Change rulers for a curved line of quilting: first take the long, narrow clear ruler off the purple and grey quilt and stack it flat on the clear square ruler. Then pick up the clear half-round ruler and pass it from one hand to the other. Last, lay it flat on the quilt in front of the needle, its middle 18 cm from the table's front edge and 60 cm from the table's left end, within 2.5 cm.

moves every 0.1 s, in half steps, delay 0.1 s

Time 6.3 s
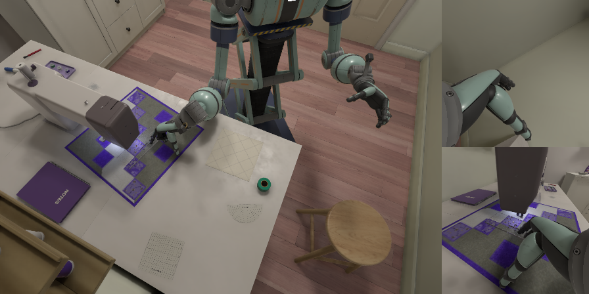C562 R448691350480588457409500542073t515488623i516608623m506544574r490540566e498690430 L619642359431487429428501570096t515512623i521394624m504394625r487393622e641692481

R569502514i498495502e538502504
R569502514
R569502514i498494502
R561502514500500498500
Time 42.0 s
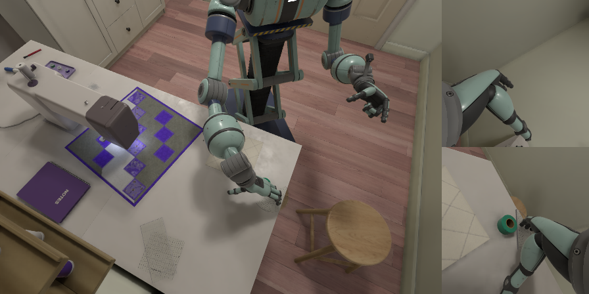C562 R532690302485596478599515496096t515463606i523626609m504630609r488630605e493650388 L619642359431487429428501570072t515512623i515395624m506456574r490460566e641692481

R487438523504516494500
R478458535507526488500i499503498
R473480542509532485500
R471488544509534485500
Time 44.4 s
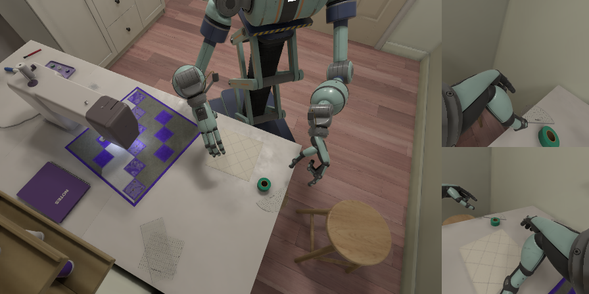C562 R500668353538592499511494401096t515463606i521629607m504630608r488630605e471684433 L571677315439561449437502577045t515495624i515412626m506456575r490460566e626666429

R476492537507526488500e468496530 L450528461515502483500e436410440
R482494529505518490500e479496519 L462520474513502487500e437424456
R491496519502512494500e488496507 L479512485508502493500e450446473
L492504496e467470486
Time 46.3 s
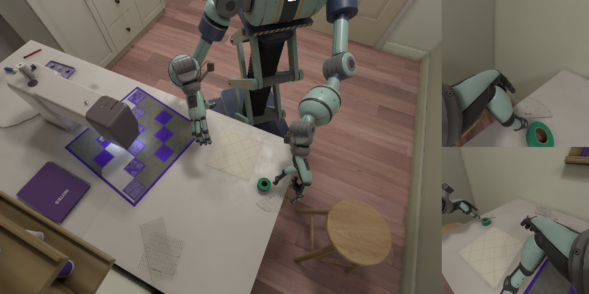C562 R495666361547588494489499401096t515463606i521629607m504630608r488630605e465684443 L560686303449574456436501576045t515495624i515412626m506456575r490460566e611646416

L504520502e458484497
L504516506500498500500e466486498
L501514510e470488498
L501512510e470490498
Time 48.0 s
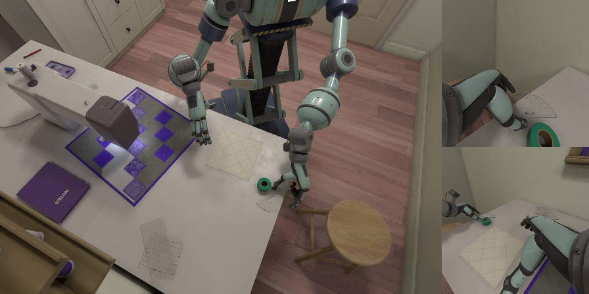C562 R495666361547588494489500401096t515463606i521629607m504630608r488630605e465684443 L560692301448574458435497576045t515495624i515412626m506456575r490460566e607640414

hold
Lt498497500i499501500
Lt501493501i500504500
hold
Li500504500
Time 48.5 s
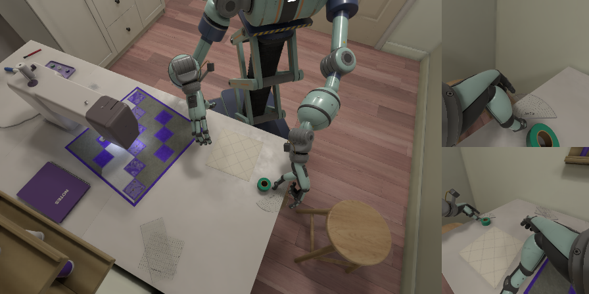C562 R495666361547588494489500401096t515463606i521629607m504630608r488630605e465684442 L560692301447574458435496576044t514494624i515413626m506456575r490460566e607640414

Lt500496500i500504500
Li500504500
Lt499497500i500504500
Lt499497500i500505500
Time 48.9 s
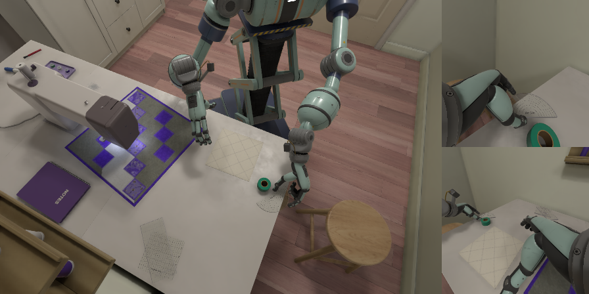C562 R495666361547588494489500401096t515463606i521629607m504630608r488630605e465684442 L560692301448574458435497576037t516489625i515419626m506456575r490460566e607640414

Lt498496500i500505500
Lt498501500i500502500
Lt498496500i500503500m500500499r500500499
Lt499492499i501506499m500500497r500500497
hold
Lt499491499i501507499m500500497r500500497
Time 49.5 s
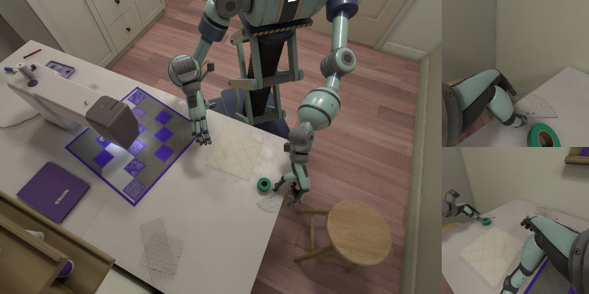C562 R495666361547588494489500401096t515463606i521629607m504630608r488630605e465684442 L560692301448574458435497576034t517489625i515422626m506456573r490460565e607640414

Lt498491499i500508499m500500497r500500497
Lt498492499m500500497
Lm500500497r500500497
L503496512m500500497r500499497
L505498516500494500500
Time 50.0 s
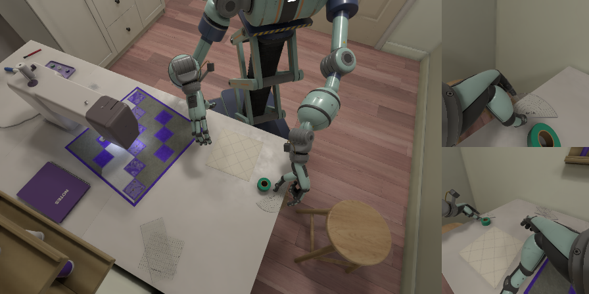C562 R495666361547588494489500401096t515463606i521629607m504630608r488630605e465684442 L560692301448574458435497576033t517488624i515423625m506456568r490460560e607640414

L507498522500488500500t498492500m500500497
L506498526500484498500r500499499
L506498526500484498500
L506500526500484500500
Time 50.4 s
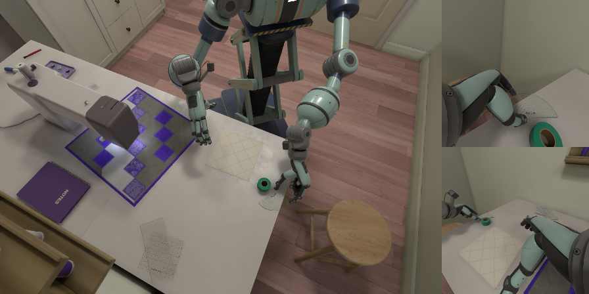C562 R495666361547588494489500401096t515463606i521629607m504630608r488630605e465684442 L562692304452575454428497570033t517487625i515423625m506456565r490458558e610641414

L506500526500482500500
L506498526500480500500
L504498526500480500500
L504500526500480500500
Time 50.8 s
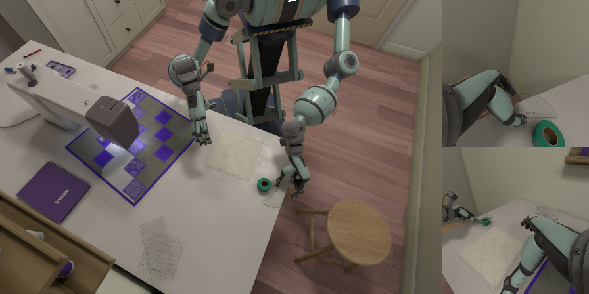C562 R495666361547588494489500401096t515463606i521629607m504630608r488630605e465684442 L563692308458574448420497559033t517487625i515423625m506456565r490458558e612644415

L502500526500480498500
L502500526500480498500
L502500526500480500500e476498501
L504500530500480500500
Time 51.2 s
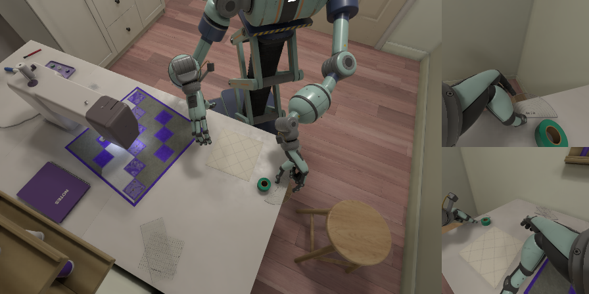C562 R495666361547588494489500401096t515463606i521629607m504630608r488630605e465684442 L564692312466574442412497547033t517487625i515423625m506456565r490458558e611645415

L504498534500480498500
L506500538500482498500
L508500541500482500500
L513500545502486500500
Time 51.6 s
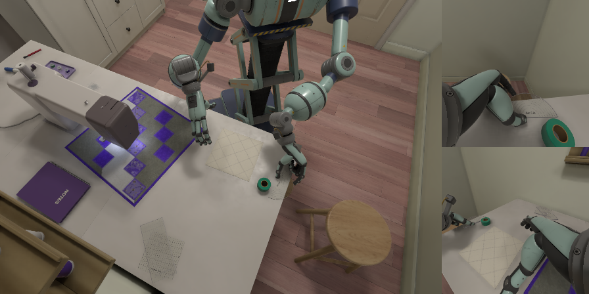C562 R495666361547588494489500401096t515463606i521629607m504630608r488630605e465684442 L566692319475574438406497534033t517487625i515423625m506456565r490458558e611647416

L519500549504492498500
L523500549506500496500
L523498548508508496500e546506505
L518498531508520494500e548498503
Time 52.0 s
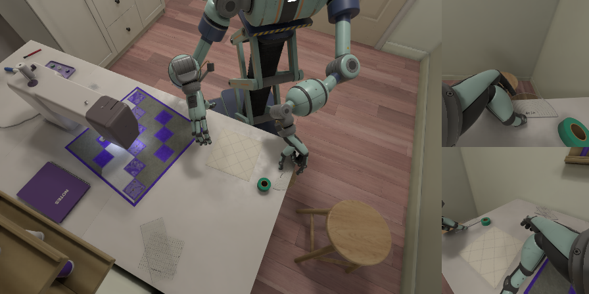C562 R495666361547588494489500401096t515463606i521629607m504630608r488630605e465684442 L570692328478576439405497530033t517487625i515423625m506456565r490458558e618650418

L513498513506528494500e544492503
L510498503506532494500
L508498502508534494500
L508500502508536494500
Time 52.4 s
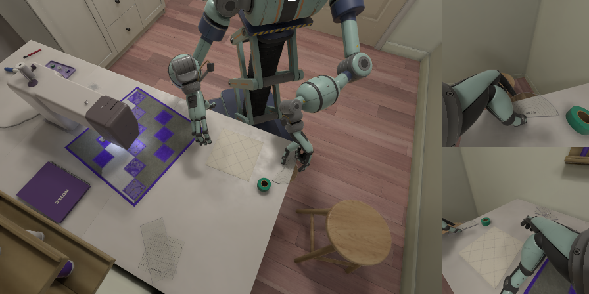C562 R495666361547588494489500401096t515463606i521629607m504630608r488630605e465684443 L572692331470580448413498548033t517487625i515423625m506456565r490458558e628649418

L506498500506536496500
L506498500506534496500
L506498500506534494500t496492499m500499500e526482498
L504498498504534494500
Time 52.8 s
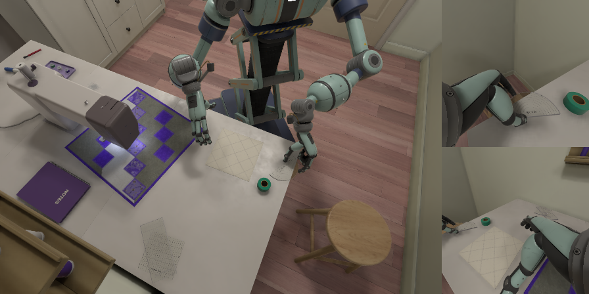C562 R495666361547588494489500401096t515463606i521629607m504630608r488630605e465684443 L573692331461584462427497568033t517487625i515423625m506456565r490458558e637647419

L502498496504534494500
L500498496504534494500
L502500496502534494500
L500500496502534494500
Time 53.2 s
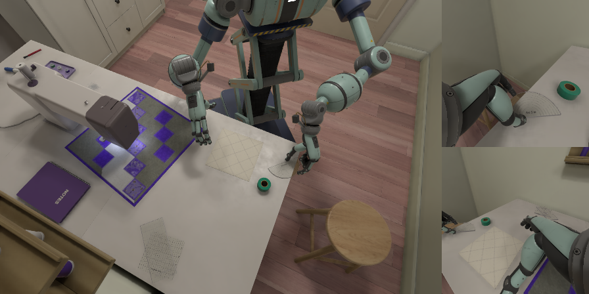C562 R495666361547588494489500401096t515463606i521629607m504630608r488630605e465684442 L573692330456586475446497584033t515487624i515423625m506455565r490458558e642643419

L498500496502534492500e500476492
L498500496502534492500
L500500496502534494500
L498500496500534494500
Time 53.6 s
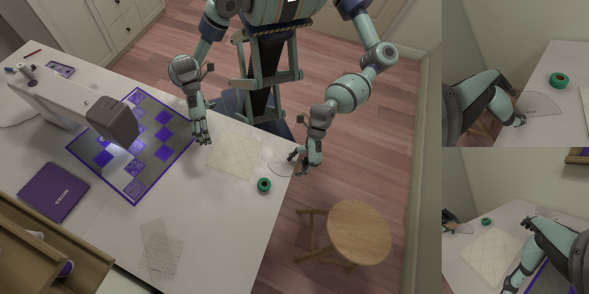C562 R495666361547588494489499401096t515463606i521629607m504630608r488630605e465684443 L573691329456589488468497595033t516487624i515423625m506455565r490458558e645638418

L498500496500532494500
L498500498500524496500
L498500500500518498500
L500500502500510498500t499492499
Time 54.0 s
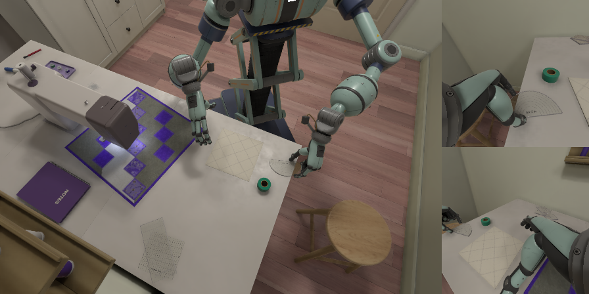C562 R495666361547588494489500401096t515463606i521629607m504630608r488630605e465684443 L573691328457590498488497599033t516487624i515423625m506455565r490458558e645635417

hold
hold
L498500506
hold
L500500504500506498500
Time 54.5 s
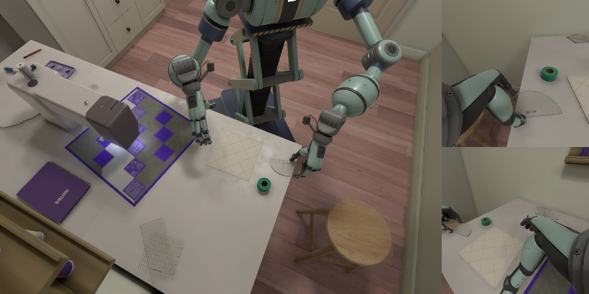C562 R495666361547588494489500401096t515463606i521629607m504630608r488630605e465684443 L573691328457590499491496599033t515487624i515423625m506455565r490458558e645635417

L502500502500514496500
L504500500498518496500
L504500502498520496500
L506500502498522496500
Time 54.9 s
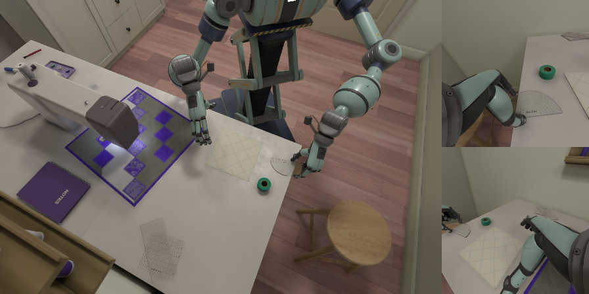C562 R495666361547588494489500401096t515463606i521629607m504630608r488630605e465684443 L574691328459591503499496600033t516487624i515423625m506455565r490458558e644634417

L504500502498524496500
L504498502498522496500
L504498502500520496500
L502498502500520498500
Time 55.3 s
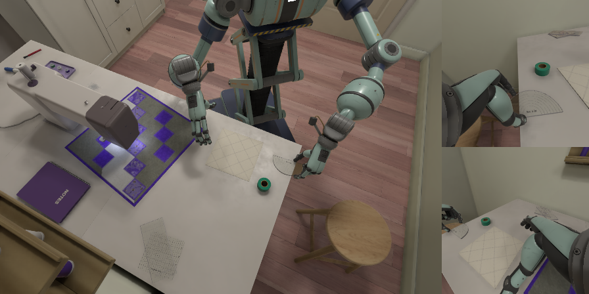C562 R495666361547588494489500401096t515463606i521629607m504630608r488630605e465684443 L575691328463592509515497599033t516487624i515423625m506455565r490458558e643634416

L502498504498518498500
L502498504498518498500
L504498502498516498500t500493500
L502498504498516498500
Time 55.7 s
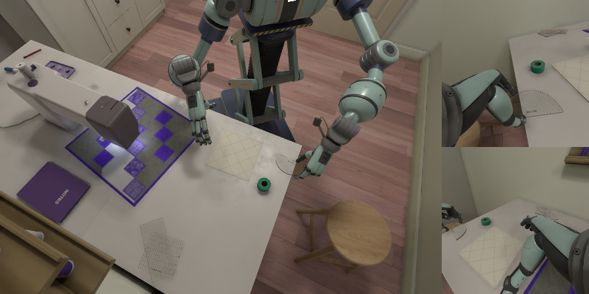C562 R495666361547588494489500401096t515463606i521629607m504630608r488630605e465684443 L576691327466593514528496596033t515487624i515423625m506455565r490458558e641634416

L502496504498516498500
L502498504498516498500
L502498504498514498500
hold
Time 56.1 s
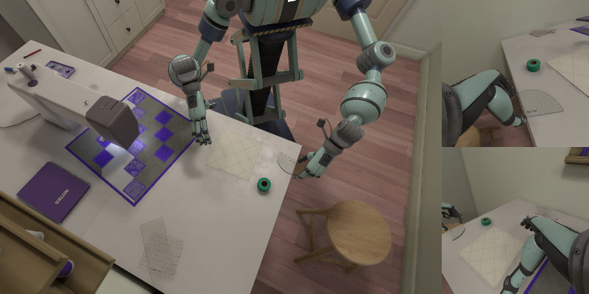C562 R495666361547588494489500401096t515463606i521629607m504630608r488630605e465684443 L577691327469594517539496592033t516487624i515423625m506455565r490458558e639635415

L500496506498502500500
hold
hold
L500498506
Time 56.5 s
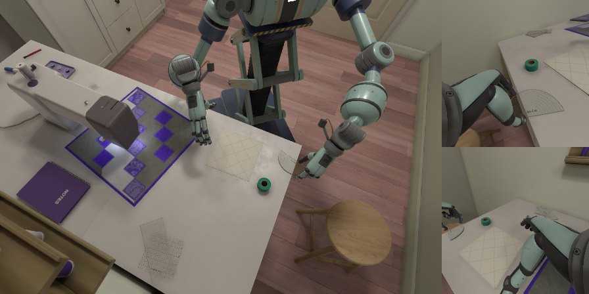C562 R495666361547588494489500401096t515463606i521629607m504630608r488630605e465684443 L577691327470594517542497591033t516487624i515423625m506455565r490458558e638635415

hold
hold
L500498504
hold
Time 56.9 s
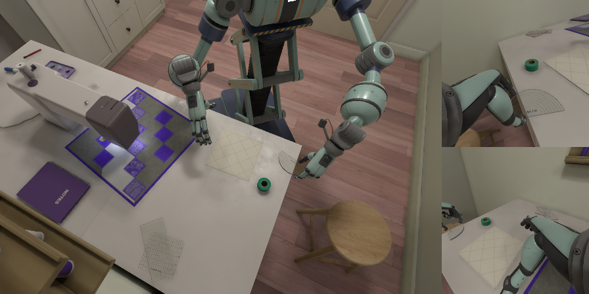C562 R495666361547588494489500401096t515463606i521629607m504630608r488630605e465684443 L577691327470594517542497591033t516487624i515423625m506455565r490458558e638635415

hold
hold
Lt500496500i500503500
L500496506t501500500i500501500
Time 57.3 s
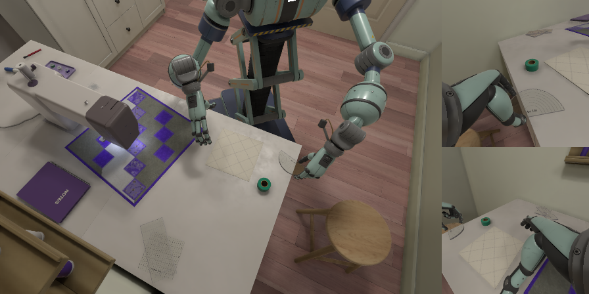C562 R495666361547588494489500401096t515463606i521629607m504630608r488630605e465684443 L577691327470594517542497591033t516488624i515423625m506455565r490458558e638635415

Lt500501500i500499500
hold
Lt499501500i500499500
Li500499500
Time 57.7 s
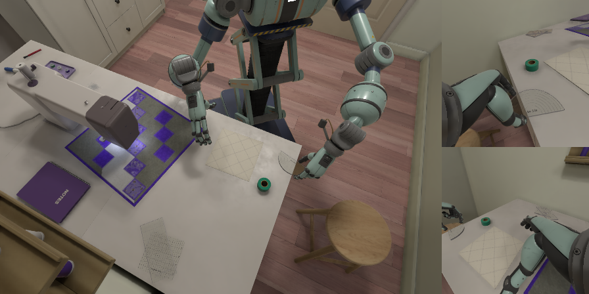C562 R495666361547588494489500401096t515463606i521629607m504630608r488630605e465684443 L577691327470594517542497591035t516489624i514422625m506455565r490458558e638635415

Lt499505500i500495500
Lt499509500i500490500m500501504r500501504
Lt499510500i500490500m500500506r500501505
Lt500504500m500500506r500502506
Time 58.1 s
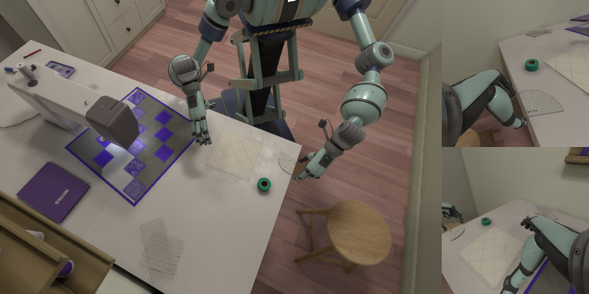C562 R495666361547588494489500401096t515463606i521629607m504630608r488630605e465684443 L577691327470594517542497591042t515493625i514417625m506455565r490458558e638635415

Lt500499500m500500505r500501505
L500494506t500498500i501499500m500501504
hold
hold
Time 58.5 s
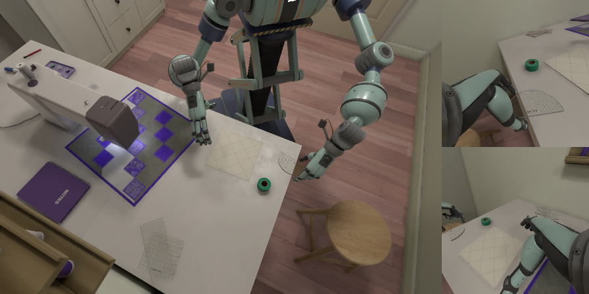C562 R495666361547588494489500401096t515463606i521629607m504630608r488630605e465684443 L577691327470594517542497591048t515497625i515411625m506456573r490460565e638635415

hold
Rt500501501i499499501m500499501
Rt501505505i498494506m500485506r499491505
Rt501512511i495486512m500442502r499456510
Rt501519514i495481513m502422478r501420488
Rt500519512i496481511m502435462r502424465
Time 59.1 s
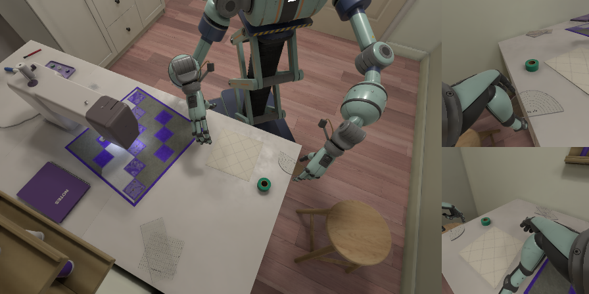C562 R495666361547588494489500401096t515468611i519624613m504609615r487617611e465684443 L577691327470594517542497591048t515497625i515410625m506457574r490460566e638635415

Rm503469467r501455456
Rr501486473
Rm500498494r501497487
Rm500499496r501499494
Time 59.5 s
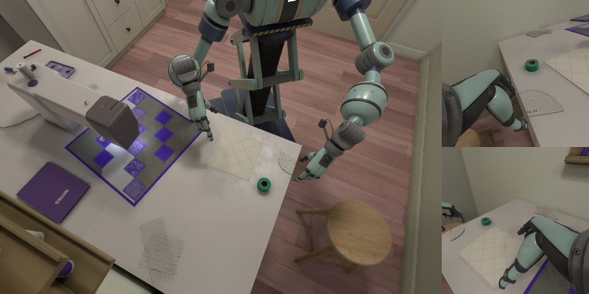C562 R495666361547588494489500401074t515487623i515606624m506545578r489541572e465684443 L577691327470594517542497591048t515497625i515410625m506457574r490460566e638635415

L500498508
L500500508496498502500e486502495
L500502508494498502500
L500502508494498502500
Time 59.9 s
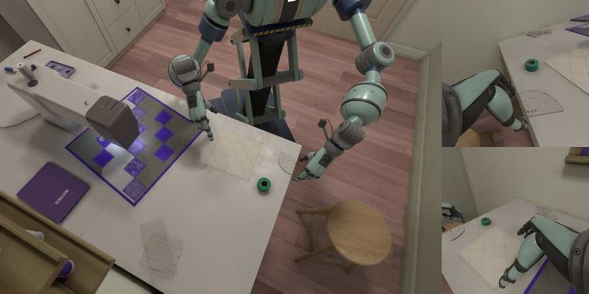C562 R495666361547588494489500401072t515487623i515605624m506544574r490540567e465684443 L577692327469594516542498591048t515497625i515410625m506457574r490460566e639635415

L500502508496498502500
hold
hold
hold
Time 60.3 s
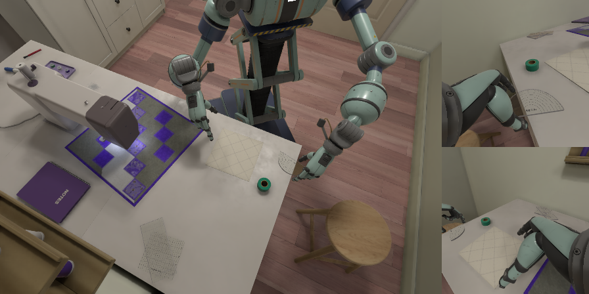C562 R495666361547588494489500401072t515487623i515605624m506544574r490540566e465684443 L577693327468594513541501591048t515497625i515410625m506457574r490460566e641636416

Lt500498500i500503500
Lt500496500i500505500
hold
Lt500496500i500505500
Lt500496500i500505500
Li500505500
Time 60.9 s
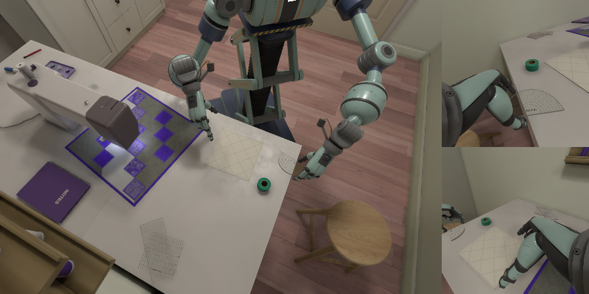C562 R495666361547588494489500401072t515487623i515605624m506544574r490540566e465684443 L577693327468594513541501591041t515492625i515416625m506457574r490460566e641636416

Lt500497500i500505500
Lt500497500i500505500
Lt500497500i500505500
Lt500498500i500502500
Lt500493499i500506499m500500498r500500499
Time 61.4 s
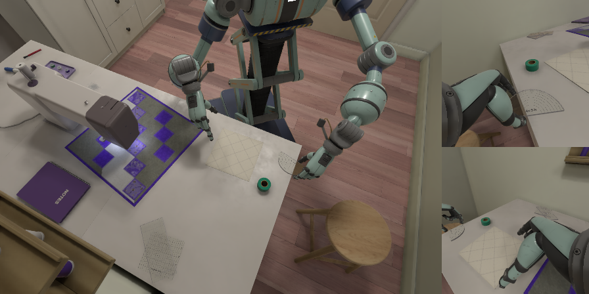C562 R495666361547588494489500401072t515487623i515605624m506544574r490540566e465684443 L577693327468594513541501591035t515489625i515422625m506457574r490460566e641636416

Lt501488499i501511498m500500497r500500497
Lt501487499i501512498m500500497
Lt501486499i501514498m500500497r500500497
Lm500500497r500500497
Lm500500497
Lm500500497r500500497
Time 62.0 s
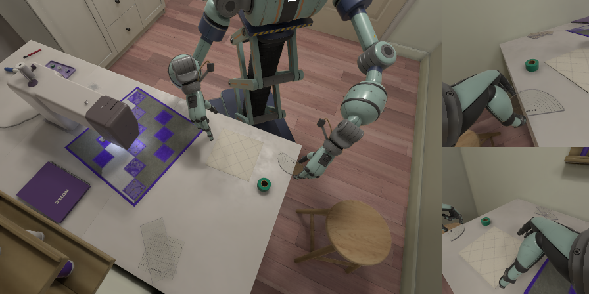C562 R495666361547588494489500401072t515487623i515605624m506544574r490540566e465684443 L577693327468594513541501591033t515488624i515423625m506456569r490460561e640636416

R502498500t500509502i500497501 L500490506
R506498496t500510502i500494502 L500478506m500500497r500499497
R510498493i500491501 L498466506
R515498489500502498500t500505500i500495501 L491458509498498500500m500500497r500499498
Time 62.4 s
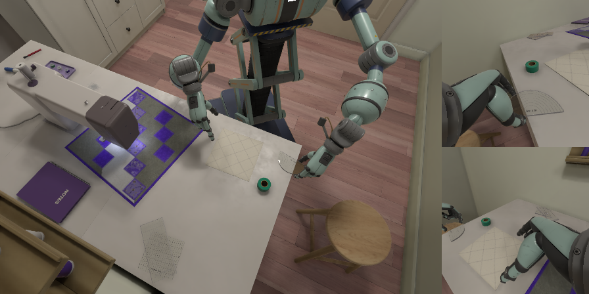C562 R496666360547588494489500401062t516495625i515601625m506544574r490540566e465684442 L577690327468594513541501591033t515488624i515424625m506456566r490459558e641635416

R517498485t500503500i500496500 L475456517500494500500
R519498483t500501500 L454458527502488502500m500499498r500499499
R523496481498502498500t500505501i500493501m500500499r500501498 L436462532502484504500
R527496480t500501500i500499500m500500501r500501500 L426466538500482504500
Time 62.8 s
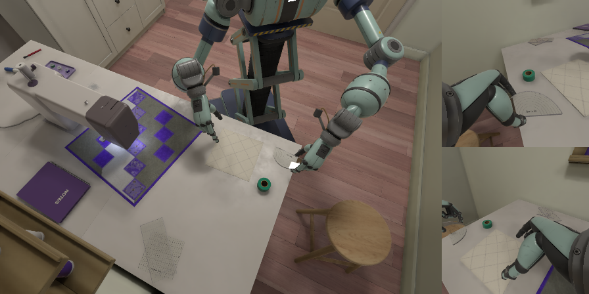C562 R500666356547588494488500401056t515499625i515595626m506544574r490540566e466684439 L570682330466593511535501594033t515488624i515424625m506456563r490458556e643631415

R527498478500502498500t500502500i500498500m500499500 L420470537500480504500
R527498478500502498500t500506500i500495500m500500498r500500499 L416476537502476506500e461488486
R525498480498502498500t500499500i500502500m501500500r500499500 L412482537504474508500
R523496481i500503499m500500501 L410486537504472508500
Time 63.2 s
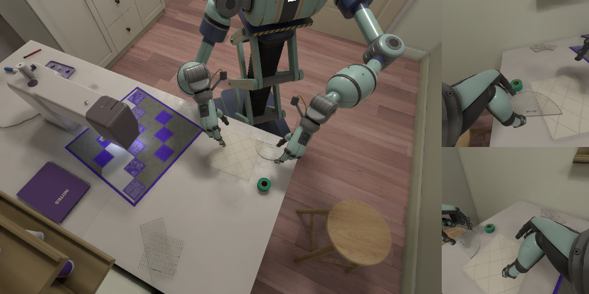C562 R506666351548587493487500401048t516503625i515590626m506543573r490541565e469683434 L553676336461592506520502598034t515488624i515424625m506455563r490458556e640627413

R519496485498502498500r500500501 L410490537502472508500
R517498487 L412492533502474506500
R513498491 L424494527502478506500
R510498493 L443494523502482504500e450508497
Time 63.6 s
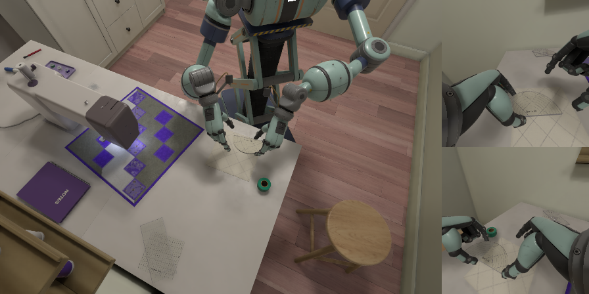C562 R510666347549587492486499401054t516500625i515594625m506543574r490540566e472683430 L534675342456590499501501600034t515488624i515424625m506455563r490458556e628628411

R506498496 L467496516500488504500t500486498i502513498r500499499e464504496
L486496507
hold
hold
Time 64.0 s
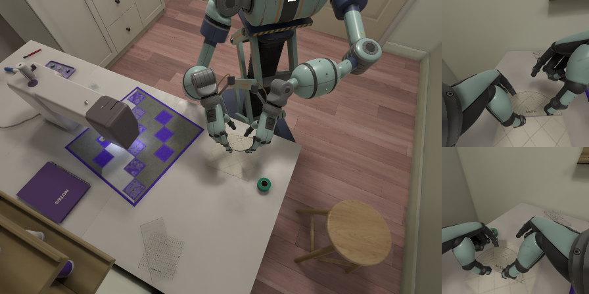C562 R512665346549587492486499401054t516500625i515595625m506543574r490540566e473683429 L527674344454589496493502600034t514488624i515423625m506455563r490457555e621628410

hold
hold
L502500504
L502500506
hold
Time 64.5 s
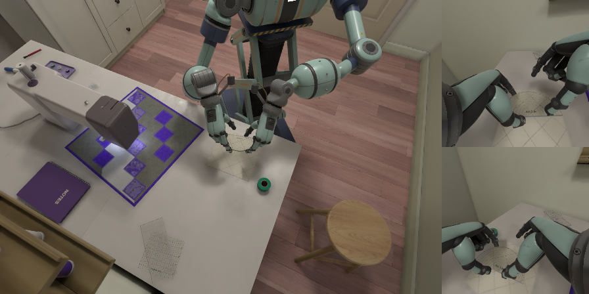C562 R512665346549587492486499401054t516500625i515595625m506543574r490540566e473683429 L528674344454589496494502600033t514488624i515423625m506455563r490457555e621629410

hold
hold
R504510506500504496500
R509520511500506492500
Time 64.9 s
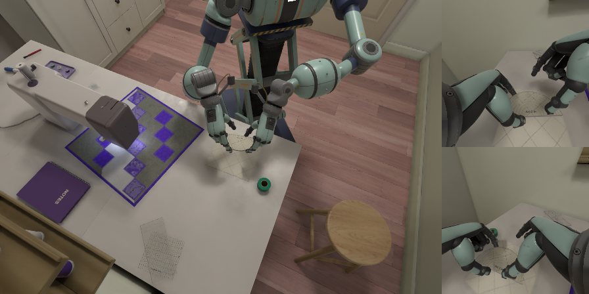C562 R512665346549587492486499401054t516500625i515595625m506543574r490540566e473683429 L528674345454589496494502600033t514488624i515423625m506455563r490457555e622629410

R513526511501506490500 Lt502486499
R513526509498504492500
R512524507
R512520505500502498500
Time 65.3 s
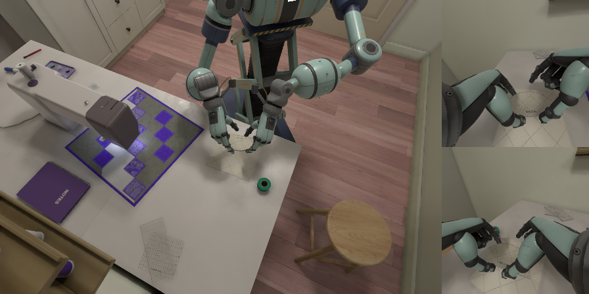C562 R514670348554584490482500402054t516500625i515595625m506543574r490540566e476687435 L528674345454589496494501600034t514488624i515423625m506455563r490457555e622629410

R510518501
R510514501500500498500
R506508502
R502502502
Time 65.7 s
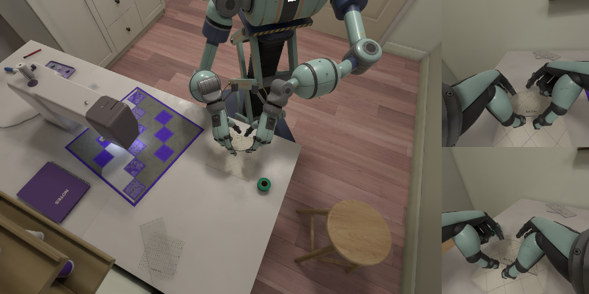C562 R517675348555583490481501402054t516500625i515595625m506543574r490540566e478688437 L528674344454589496494501600034t514488624i515423625m506455563r490457555e622629410

hold
Ri500497500
Rt500502499i500493500
hold
Rt500503499i500493500
